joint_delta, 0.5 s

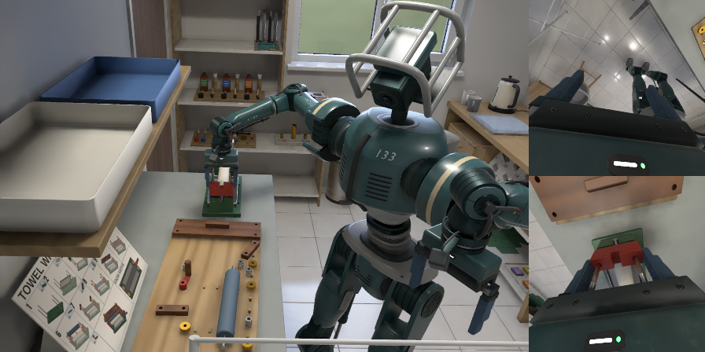R joints 92 112 -106 114 -96 78 -57, 247 -528 136, 0 1 -100, 86 -51 0, 84. L joints 19 105 6 121 116 -103 32, 298 388 371, 0 0 -100, 0 -100 0, 110. Torso joints 483. Base. Camera 864 690 887, -48 -74 -47, -85 53 4

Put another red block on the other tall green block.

R522495458495482485505512 L505493491505493500503500 T504
